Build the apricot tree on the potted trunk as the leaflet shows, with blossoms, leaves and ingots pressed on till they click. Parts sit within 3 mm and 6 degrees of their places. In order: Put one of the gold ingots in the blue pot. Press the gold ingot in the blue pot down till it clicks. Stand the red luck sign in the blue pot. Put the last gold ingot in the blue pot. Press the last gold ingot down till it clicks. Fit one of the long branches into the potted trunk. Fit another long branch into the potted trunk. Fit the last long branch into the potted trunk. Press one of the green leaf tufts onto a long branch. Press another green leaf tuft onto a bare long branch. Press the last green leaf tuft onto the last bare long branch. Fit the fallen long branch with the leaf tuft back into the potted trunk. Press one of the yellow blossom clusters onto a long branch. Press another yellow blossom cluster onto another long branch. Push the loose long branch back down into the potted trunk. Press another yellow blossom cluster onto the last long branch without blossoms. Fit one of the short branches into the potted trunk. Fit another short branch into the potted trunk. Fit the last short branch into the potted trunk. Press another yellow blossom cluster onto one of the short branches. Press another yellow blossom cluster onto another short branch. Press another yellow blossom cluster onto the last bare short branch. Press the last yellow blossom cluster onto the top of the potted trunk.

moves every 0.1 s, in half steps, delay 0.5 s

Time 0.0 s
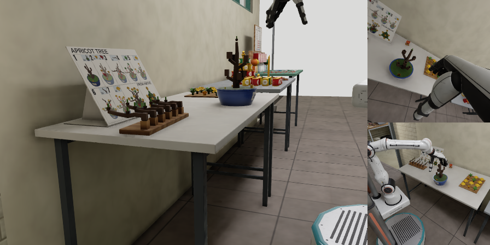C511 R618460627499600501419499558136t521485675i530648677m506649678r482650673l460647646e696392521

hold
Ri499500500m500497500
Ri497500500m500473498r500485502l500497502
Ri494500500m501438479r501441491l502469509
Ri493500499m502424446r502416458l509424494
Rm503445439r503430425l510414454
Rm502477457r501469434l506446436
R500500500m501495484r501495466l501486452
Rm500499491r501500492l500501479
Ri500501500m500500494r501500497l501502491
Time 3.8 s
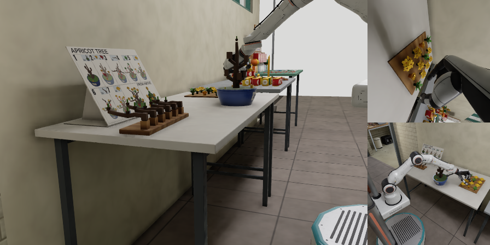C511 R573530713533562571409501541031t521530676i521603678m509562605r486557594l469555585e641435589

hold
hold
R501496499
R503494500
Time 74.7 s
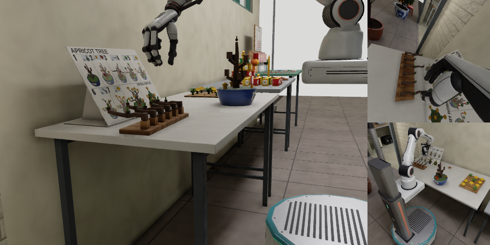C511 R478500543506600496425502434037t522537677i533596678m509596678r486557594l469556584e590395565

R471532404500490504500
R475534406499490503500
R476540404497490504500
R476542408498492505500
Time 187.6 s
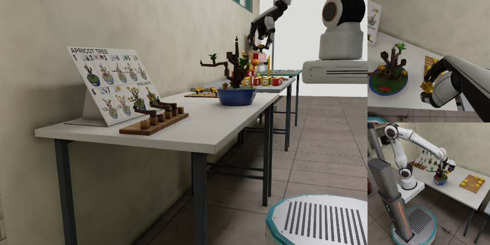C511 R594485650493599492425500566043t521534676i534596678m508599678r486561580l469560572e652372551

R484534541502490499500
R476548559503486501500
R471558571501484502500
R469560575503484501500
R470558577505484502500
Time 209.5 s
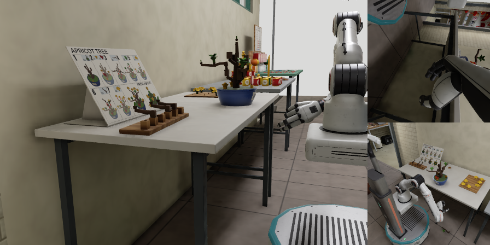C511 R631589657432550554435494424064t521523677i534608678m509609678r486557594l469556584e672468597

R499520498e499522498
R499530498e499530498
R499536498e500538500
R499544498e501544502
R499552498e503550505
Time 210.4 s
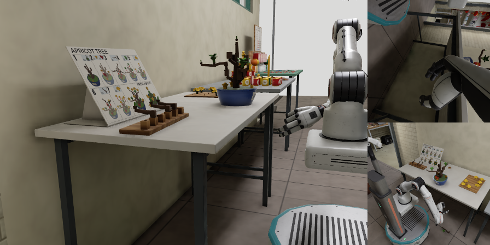C511 R631599657432550554435494424064t521523677i534608678m509609678r486557594l469556584e672478597

R500538500e500538500
R500538500e500540500
R499542498e500542500
R499540498e500540500
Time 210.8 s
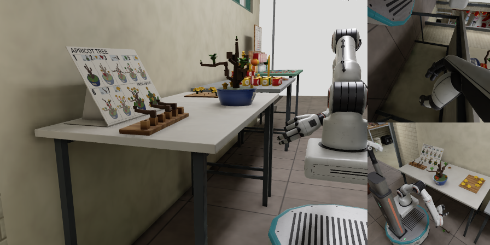C511 R631610657432550554435494424064t521523677i534608678m509609678r486557594l469556584e672488598

R499536498e500538500
R500534500e499536498
R500540500e500540500
R500538500e500540500
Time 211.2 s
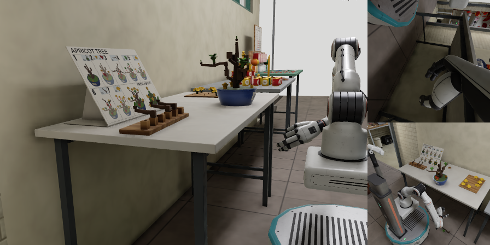C511 R631618657432550554435494424064t521523677i534608678m509609678r486557594l469556584e672497598

R499538498e500540500
R499538498e500540500
R499540498e500540500
R500538500e500540500
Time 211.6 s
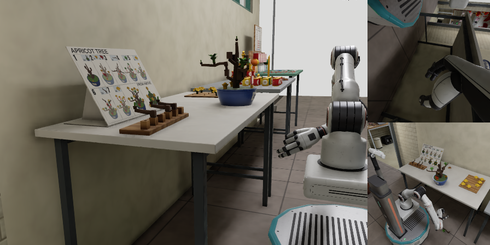C511 R631626657432550554435494424064t521523677i534608678m509609678r486557594l469556584e672505598

R500538500e500540500
R500538500e500538500
R499538498e500538500
R499536498e499536498
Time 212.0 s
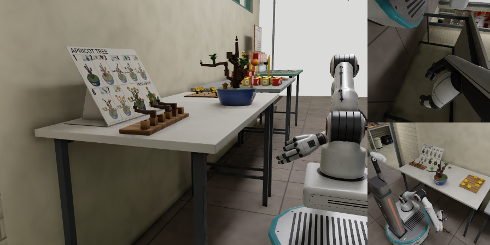C511 R631635657432550554435494424064t521523677i534608678m509609678r486557594l469556584e672514598

R500534500e499536498
R500530500e498534497
R500522500e497526495
R499512498e498516497
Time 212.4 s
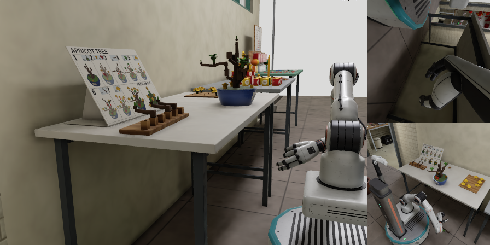C511 R631644657432550554435494424064t521523677i534608678m509609678r486557594l469556584e673523598

hold
hold
R500518500i500501500
R500538500
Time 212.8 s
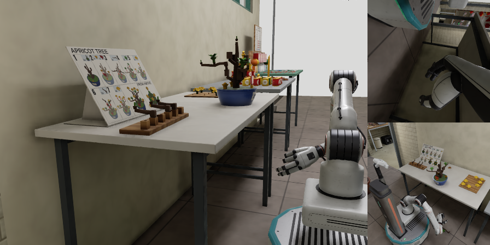C511 R631651657432550554435495424064t521523677i534608678m509609678r486557594l469556584e672530597

R501560497
R503578498500500500500
R503596498
R503604498500500500500
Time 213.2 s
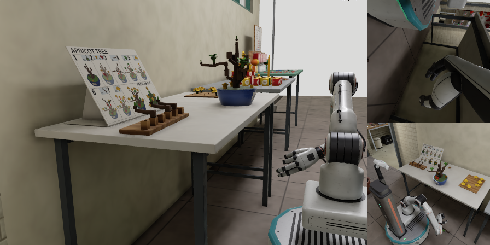C511 R631652657432550554435494424064t521523677i534608678m509609678r486557594l469556584e672531598

R502610496
R502610496499502498500
R503608498497502499500
R503606498
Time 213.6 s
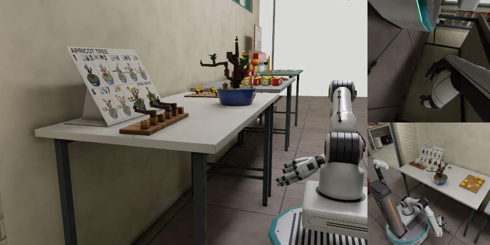C511 R631669657432550553436494424064t521523677i534609678m509609678r486557594l469556584e676544605

R503596498
R503586498
R503570498
R502556499498500497500
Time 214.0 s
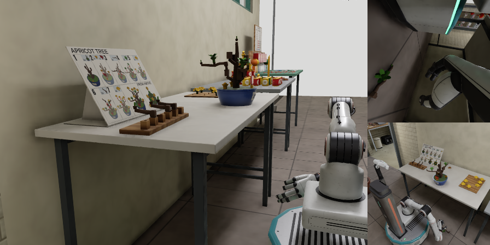C511 R632694657431550552436492423064t521523677i534609678m509609678r486557594l469556584e679566612

R502540499
R500526500
R500512500
hold
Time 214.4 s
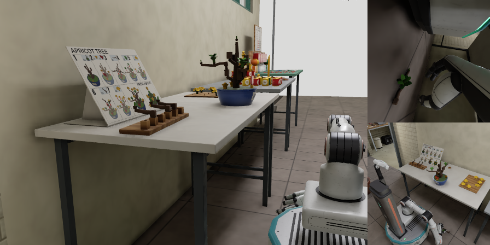C511 R632713656431550552436491423064t521523677i534609678m509609678r486557594l469556584e681585614

hold
hold
hold
R500500500
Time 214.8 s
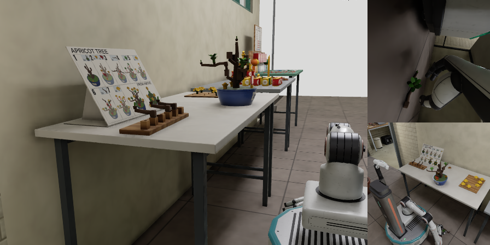C511 R633720656431551551436491423064t521523677i534609678m509609678r486557594l469556584e681591614

R501500502
R502500503
hold
hold
hold
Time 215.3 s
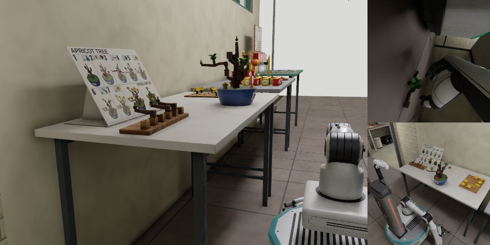C511 R633720656431551552436491423064t521523677i534609678m509609678r486557594l469556584e681590614

R497518499502500499500t501503500i500499500m500499500
R497536499t501507499i500497499m500497499r500500498l501500498
R497540499503500501500t501503500i500499500m500499500r499500500l501500500
R498532501504502500500t500499500r500500501
R498526501
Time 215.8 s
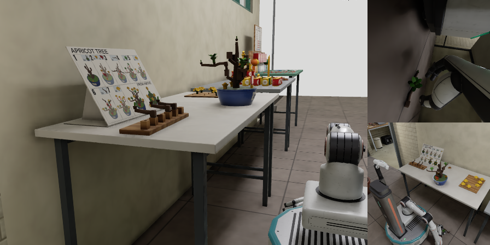C511 R633720657431551552436491423064t521523677i534609678m509609678r486557594l469556584e681591614

R499518498
R499512498
R500506500
R500504500499500498500
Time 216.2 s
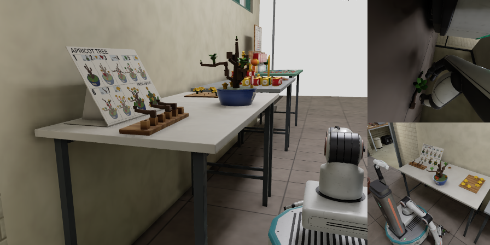C511 R632727657431550552436492423058t522528676i534608678m509607678r486557593l470556584e680599613

R500500500
hold
hold
Rt500502500i500497500m500497500
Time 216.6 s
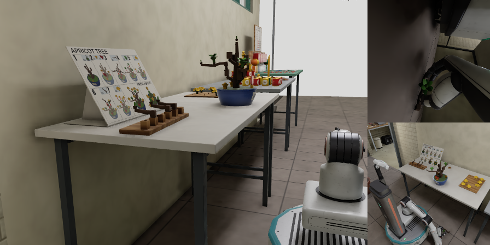C511 R632731657431550553436493424061t521526677i534608678m509608678r486557594l470556584e680602612

Rt500505500i500495500m500495500
Ri500495500
Rt500504500i500495500m500495500
Rt500504500i500495500m500495500
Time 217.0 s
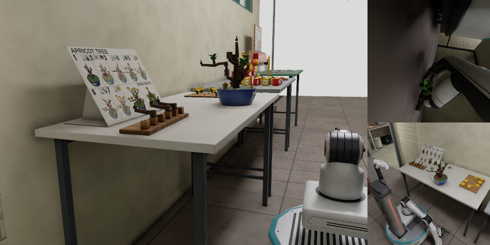C511 R632731657432550553436493424060t521526677i534607678m509607678r486557594l470556584e680602612

Ri500495500m500495500
Rt500499500i500499500m500495500
Rt500504499i500498499m500499499r500500499
Rt501509498i499497499m500498499r500500496l500500497
Rt501514497i499495499m500497498l501500496
